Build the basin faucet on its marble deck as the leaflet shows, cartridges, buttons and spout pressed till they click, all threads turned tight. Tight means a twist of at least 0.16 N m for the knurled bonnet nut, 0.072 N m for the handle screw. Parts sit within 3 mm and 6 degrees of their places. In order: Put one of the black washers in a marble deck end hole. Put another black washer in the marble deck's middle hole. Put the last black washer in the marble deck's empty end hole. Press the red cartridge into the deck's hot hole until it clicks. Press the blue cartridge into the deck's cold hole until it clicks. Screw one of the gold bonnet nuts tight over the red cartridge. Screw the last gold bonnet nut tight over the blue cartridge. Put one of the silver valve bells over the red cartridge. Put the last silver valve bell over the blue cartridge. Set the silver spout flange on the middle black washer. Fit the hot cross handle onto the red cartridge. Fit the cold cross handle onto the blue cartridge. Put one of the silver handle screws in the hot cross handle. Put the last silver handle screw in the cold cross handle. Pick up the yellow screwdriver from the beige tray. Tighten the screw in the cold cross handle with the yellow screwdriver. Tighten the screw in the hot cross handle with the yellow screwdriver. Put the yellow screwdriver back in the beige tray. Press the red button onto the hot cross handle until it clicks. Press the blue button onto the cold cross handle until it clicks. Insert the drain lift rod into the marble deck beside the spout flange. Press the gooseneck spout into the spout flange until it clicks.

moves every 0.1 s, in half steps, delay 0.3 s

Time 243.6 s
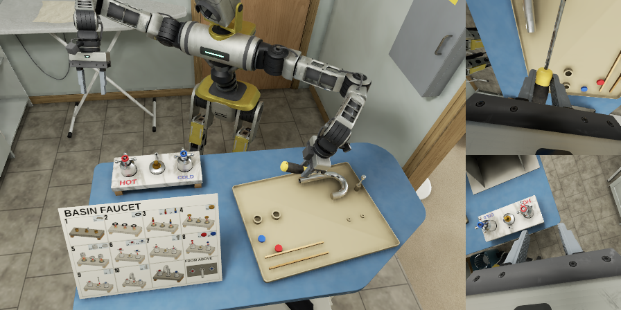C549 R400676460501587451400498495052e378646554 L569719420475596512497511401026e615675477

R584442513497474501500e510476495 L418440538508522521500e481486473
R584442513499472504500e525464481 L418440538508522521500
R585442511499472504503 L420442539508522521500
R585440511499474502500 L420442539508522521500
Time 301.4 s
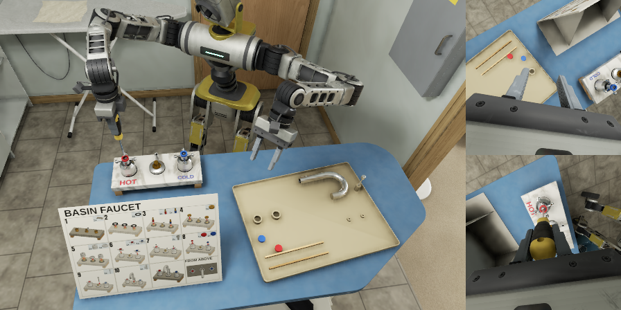C549 R419691433500600499509501600031e404642504 L531687400472588461419500558050e601666460

hold
R500498500
R500488500500494500500e506490500
R502486501500456500500e506490500
R502492501499416502500e498502499
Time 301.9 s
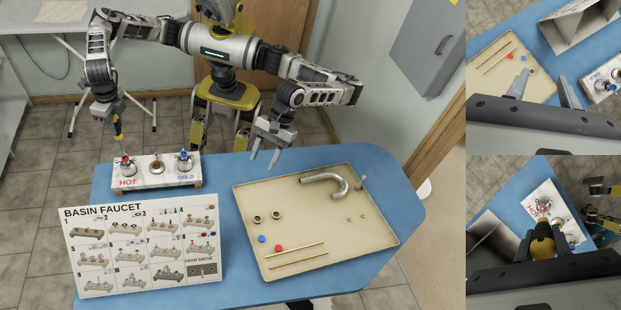C549 R419691433500600500526500597031e404641504 L530687400472588461419500558050e601666460

R499500502500398500500
R499500502500394500500
R499498502500392500500
R499500502500394500500
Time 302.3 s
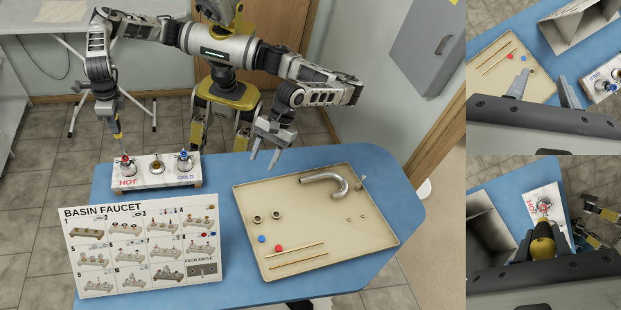C549 R419689433500600499485501599031e404640504 L530687399472588461419500558050e601665460

R497500501500394500500
R497500501500392500500
R499500502500392500500
R498500499500394500500
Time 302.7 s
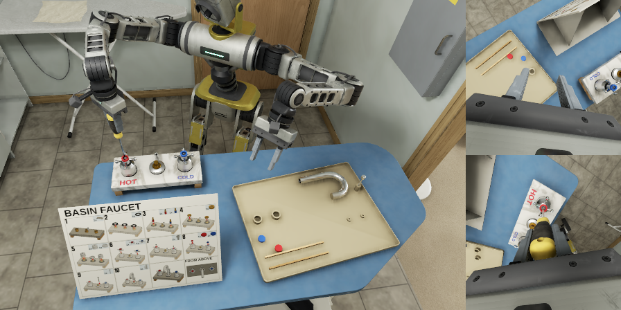C549 R418689433500600500419500558031e402644503 L530688399472588461419500558050e601665460

R498500499500394500500e500502500
R498500499500394500500
R500498500500394500500
R498500499500394500500
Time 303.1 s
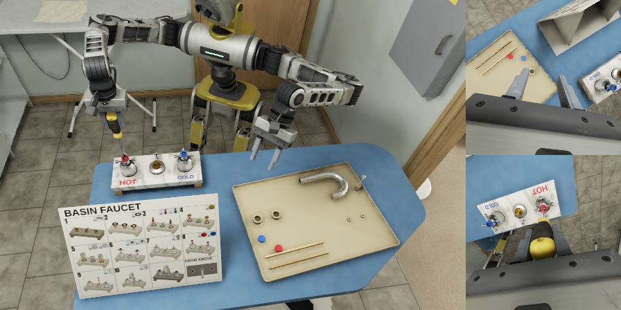C549 R418689433500600500402500481031e401646503 L530688399472588461419500558050e601665460

R499500497500392500500
R499500497500392500500
R499500497500394500500
R501498498500394500500
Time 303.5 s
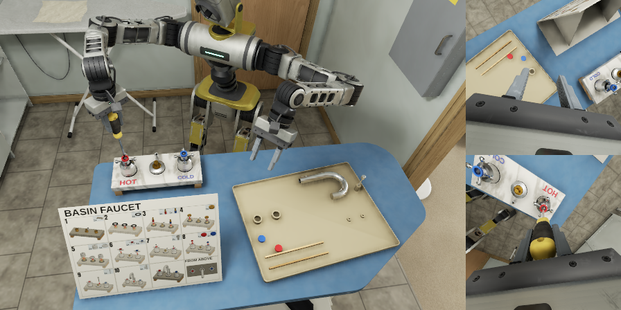C549 R418689433500600500445500417031e401647502 L530688399472588461419500558050e601665460

R501500498500392500500
R501500498500392500500
R501500498500394500500
R503500499500394500500
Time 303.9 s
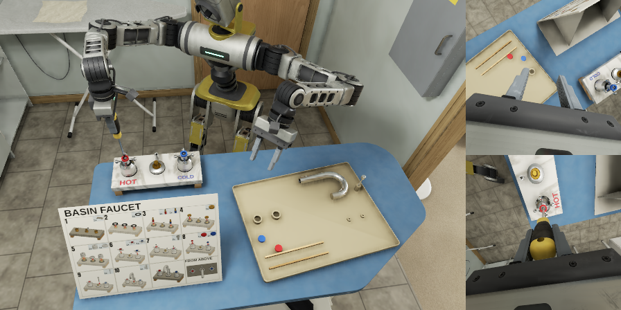C549 R418689433500600500512500401031e401650501 L530688399472588461419500558050e601665460

R503500499500392500500e503500499
R502500501500400500500
R500504500500438500500
R500512500500480500500
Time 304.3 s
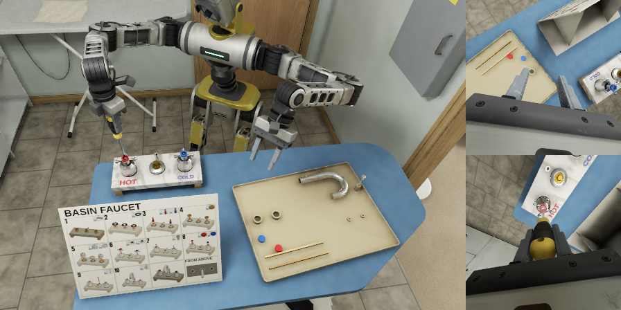C549 R418689432500600500585500448031e401652500 L530688399472588461419500558050e601665460

R500514500500512500500
R500512500500528500500
R500510500500522500500
hold
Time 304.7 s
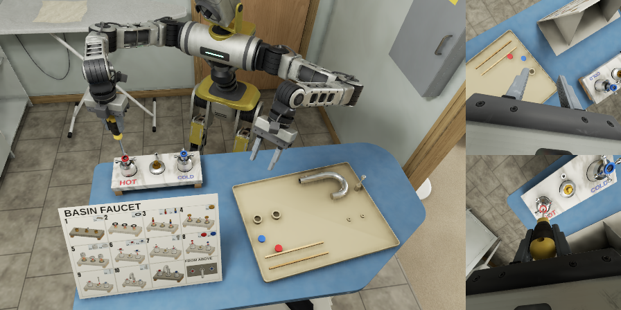C549 R418690432500600500598500481031e401652500 L530688399472588461419500558050e601666460

hold
R498508499501544498500
R498508499500588500500
R497508501500604500500
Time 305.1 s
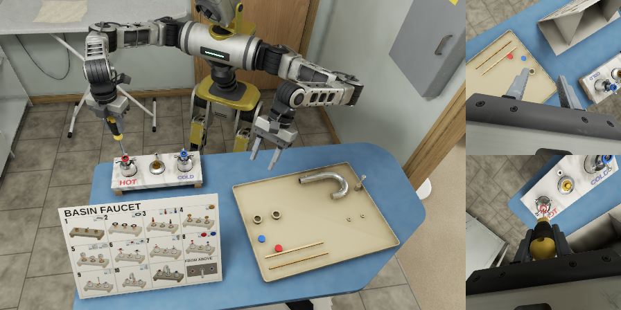C549 R418691432500600500595500470031e400652501 L530687400472588461419500558050e601666460

R497508501501606498500
R497508501501606498500
R499508502501606498500e499490504
R499508502500606500500
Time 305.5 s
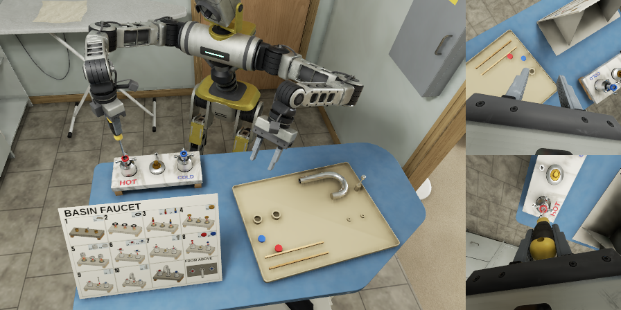C549 R418691433500600500569500427031e400652501 L531688400472588461419500558050e601666460

R499508502500604500500
R499508502501604498500
R500508500501606498500
R502508501501606498500
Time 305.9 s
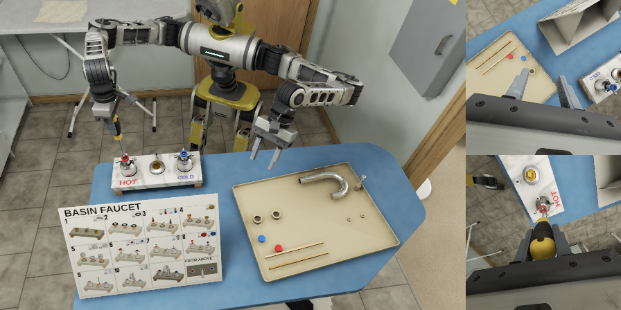C549 R418691433500600500488500401031e400650502 L530687400472588461419500558050e601665460

R502508501500606500500
R502508501500606500500
R500508500501606498500e503488503
R501508498501606498500
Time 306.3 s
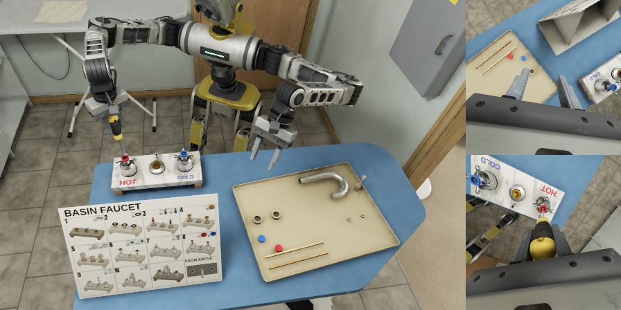C549 R418691433500600499422500437031e400649502 L530687400472588461419500558050e601666460

R503508499500606500500
R503508499500604500500
R501508498500604500500
R501508498501606498500
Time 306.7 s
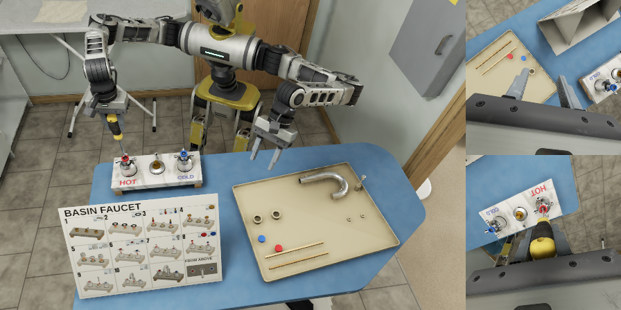C549 R418691434500600499401500511031e401646503 L530687400472588461419500558050e601666460

R501508498500606500500
R501508496500606500500
R501508496500606500500e509486499
R499508497500606500500e508486501
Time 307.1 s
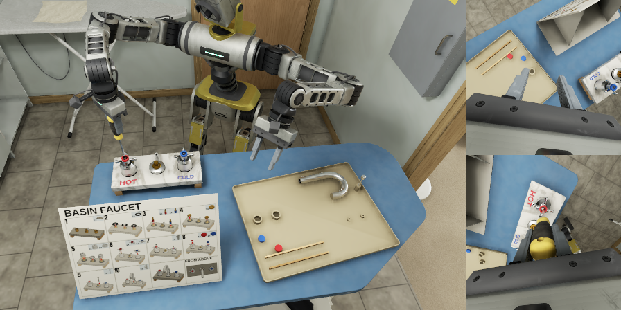C549 R419691433500600499437501577031e402644503 L531687400472588461419500558050e601666460

R499508497500598500500e508490501
R499508497500562500500
hold
R500498500
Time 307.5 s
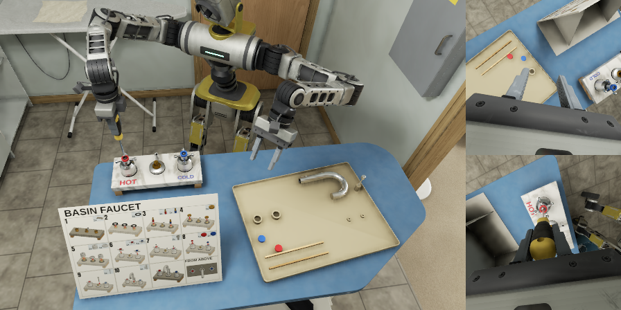C549 R419691433499600499508501600031e404642504 L530688400472588461419500558050e601665460

R498488499501494498500
R500486500500458500500
R501494503500416500500
R499500502500398500500
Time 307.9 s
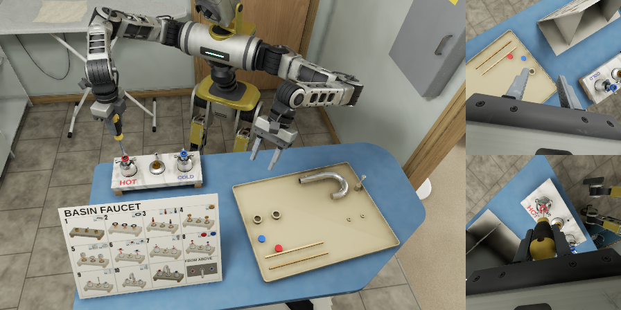C549 R419690433499600500525500597031e404641504 L530688399472588461419500558050e601666460

R497500501500394500500
R499498502500394500500
R499500502500394500500
R499500502500392500500
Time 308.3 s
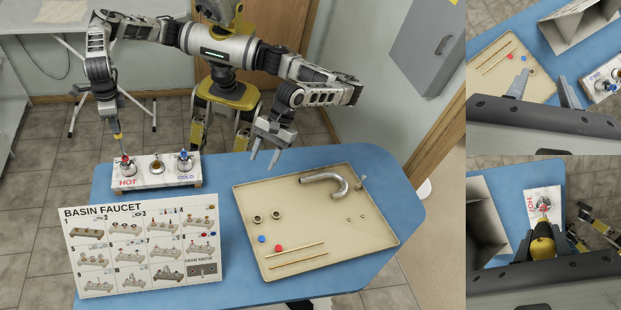C549 R419689433500600500466500594031e404642503 L530687399472588461419500558050e601666460

R499500502500392500500e496504501
R497498501500394500500
R498498499500394500500
R498500499500394500500
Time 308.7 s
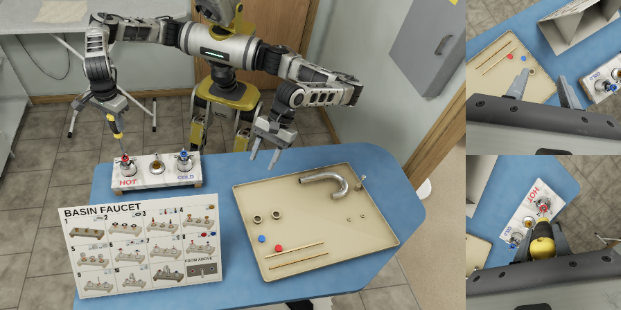C549 R418689433500600500408500540031e402645503 L530687399472588461419500558050e601666460

R498502499500392500500
R498500499500392500500
R498500499500394500500
R498500499500394500500
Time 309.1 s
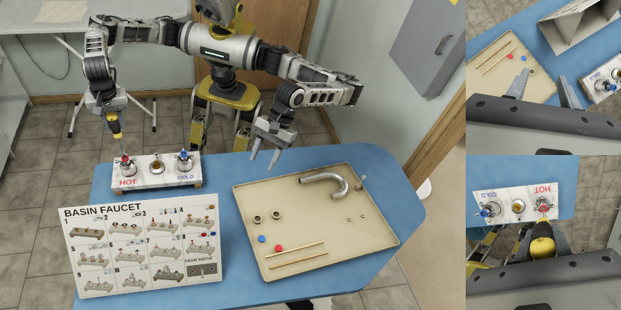C549 R418689433500600500407500462031e401647503 L530688399472588461419500558050e601665460

R499500497500394500500
R499498497500394500500
R501500498500392500500e503500497
R501500498500392500500
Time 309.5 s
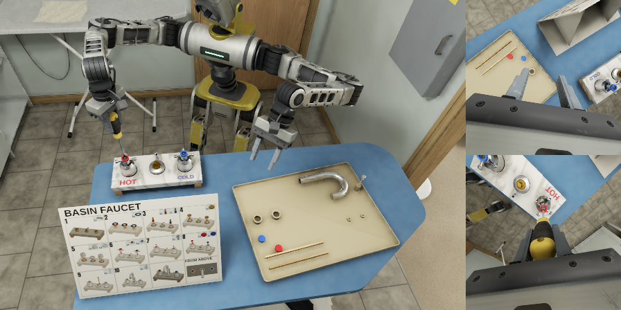C549 R418689433500600500463500407031e401649502 L530688399472588461419500558050e601665460

R501498498500394500500
R501500498500394500500
R503500499500392500500
R503500499500392500500
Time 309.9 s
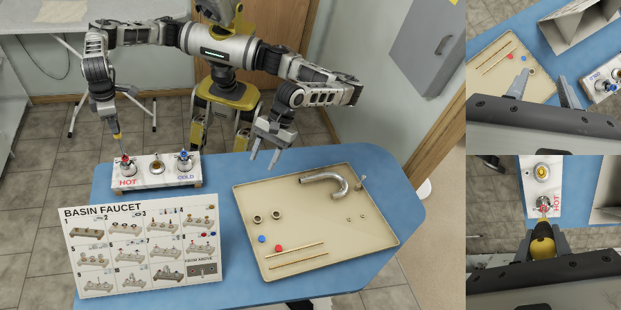C549 R418689433500600500541500409031e401650501 L530688399472588461419500558050e601666460

R503500499500400500500
R500506500499438502500
R500512500500480500500
R500512500500512500500
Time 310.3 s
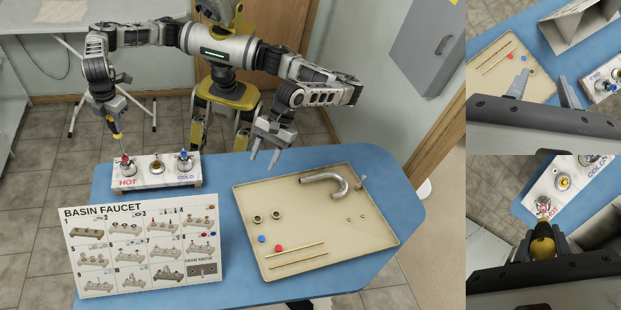C549 R418689432500600500594500465031e401652500 L530688399472588461419500558050e601666460

R500510500500528500500
R500510500500522500500
hold
hold
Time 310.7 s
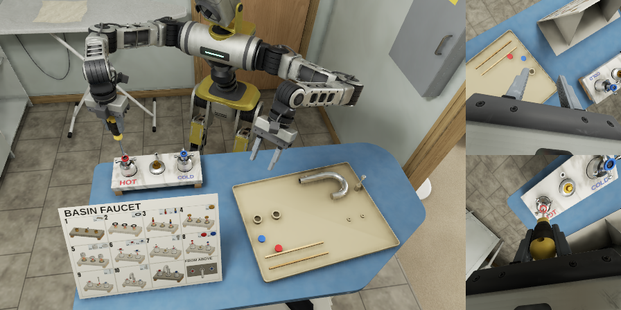C549 R418691432500600500597500476031e400653500 L530687399472588461419500558050e601666460

R498508499501544498500
R498508499501588498500
R497508501500604500500e499492504
R499508502500604500500e499490504
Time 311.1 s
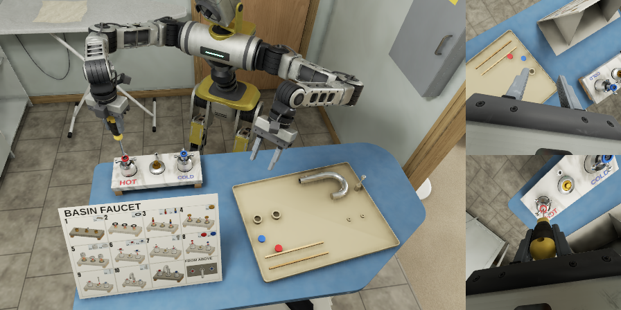C549 R418691432500600500594500466031e400653500 L530688400472588461419500558050e601666460

R497508501501606498500e497496503
R497508501501606498500e497498503
R499508502501606498500e499494504
R501508503500604500500
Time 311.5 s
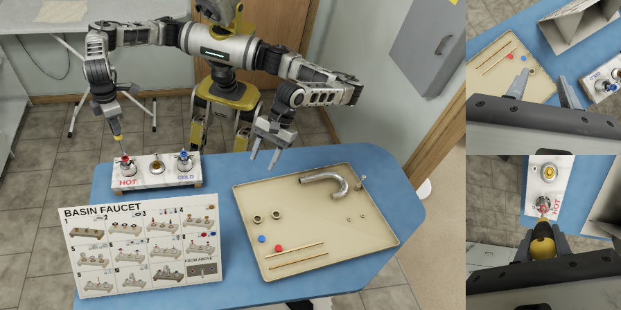C549 R418691433500600500545500411031e400651501 L531687400472588461419500558050e601666460

R501508503500604500500
R500508500501606498500
R500508500501606498500
R502508501501606498500
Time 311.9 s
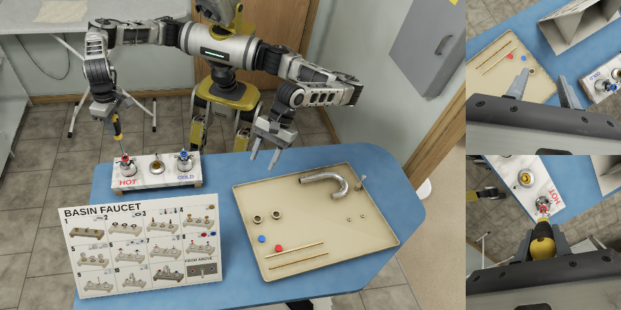C549 R418691433500600499469499405031e400650502 L531688400472588461419500558050e601666460

R502508501500604500500
R502508501500604500500
R503508499501606498500e503488503
R503508499501606498500
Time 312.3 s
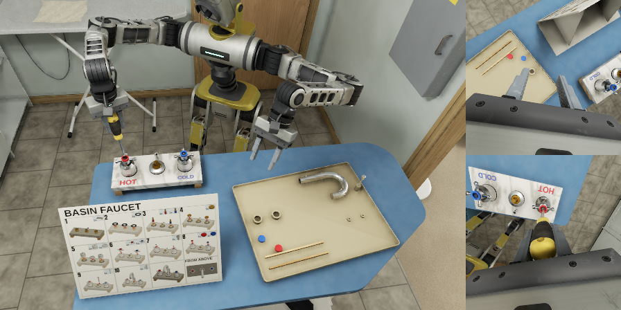C549 R418691434500600499411500454031e400648503 L530687400472588461419500558050e601666460

R503508499500606500500
R503508499500604500500
R501508498501604498500
R501508498501606498500
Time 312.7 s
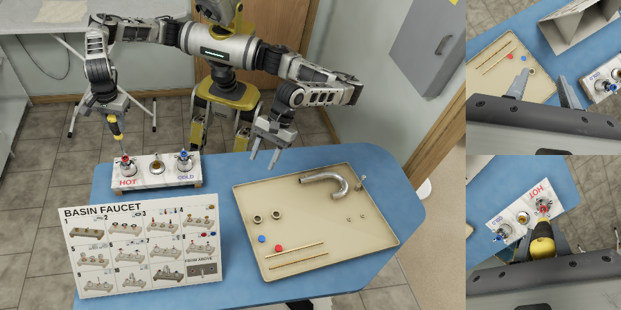C549 R418691434500600499404500530031e401646503 L530687400472588461419500558050e601665460

R501508496500606500500
R501508496500604500500
R499508497500604500500e509488499
R499508497500598500500e508486501
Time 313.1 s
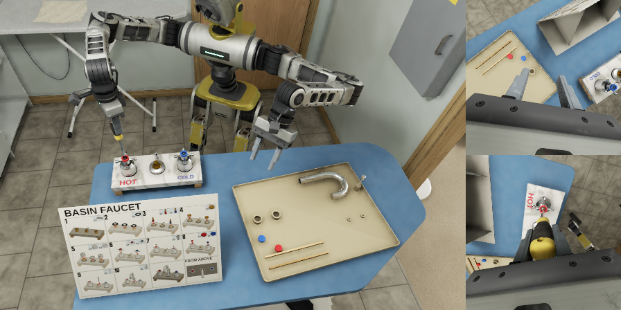C549 R419691433500600499444501583031e402644503 L530687400472588461419500558050e601665460

R499508497500562500500
R499508497500524500500
R498498499
R500488500500494500500
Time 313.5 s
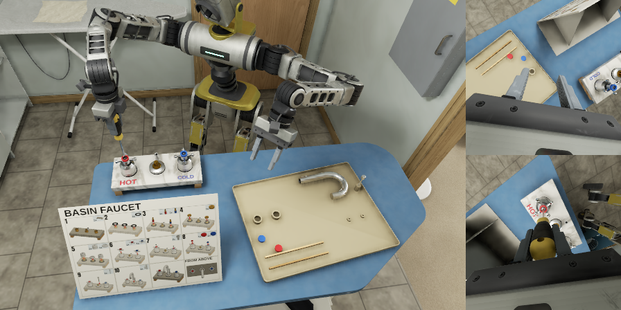C549 R419691433499600499522501598031e404642504 L531687400472588461419500558050e601665460

R500486500500456500500
R501492503500416500500
R499500502502398501500
R499500502500394500500
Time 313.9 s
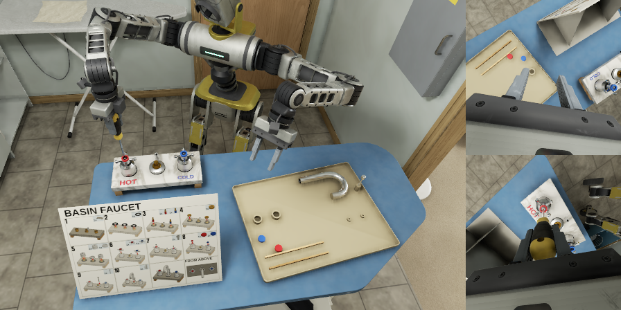C549 R419689433500600499520501598031e404641504 L530688399472588461419500558050e601665460

R499500502500394500500
R497500501500394500500
R497500501500392500500
R497500501500392500500
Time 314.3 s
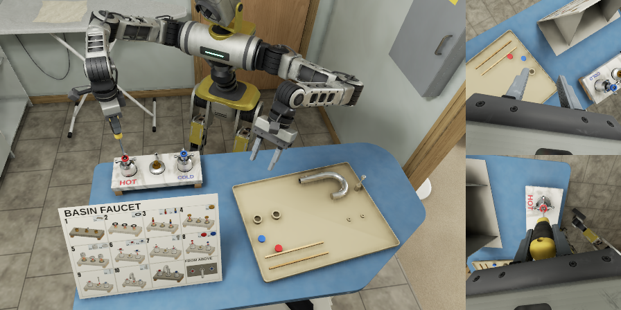C549 R419689433500600500447500585031e403643503 L530688399472588461419500558050e601665460

R499500502500394500500e498504499
R498500499500394500500
R498498499500394500500
R498500499500394500500
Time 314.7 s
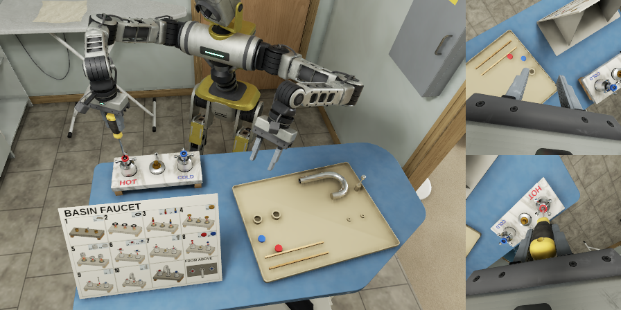C549 R418689433500600500402500521031e401646503 L530688399472588461419500558050e601665460

R498500499500392500500
R498500499500392500500
R498500499500394500500
R499500497500394500500
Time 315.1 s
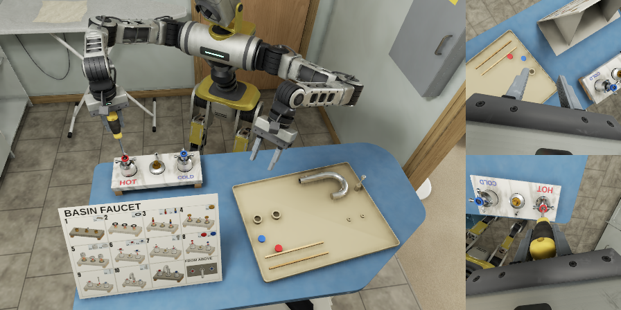C549 R418689433500600500411500454031e401647503 L530688399472588461419500558050e601665460

R499500497500392500500
R501500498500392500500e503500497
R501498498500394500500
R501498498500394500500
